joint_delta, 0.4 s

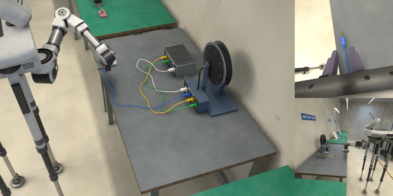R joints -63 112 95 136 94 108 -157, 584 113 65, 5 64 -77, 100 -7 0, 27. Torso joints 533. Base. Camera 249 -1373 1222, 27 67 -69, 92 -38 -1

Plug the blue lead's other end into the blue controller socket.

R474495519502532484521500 B500500500
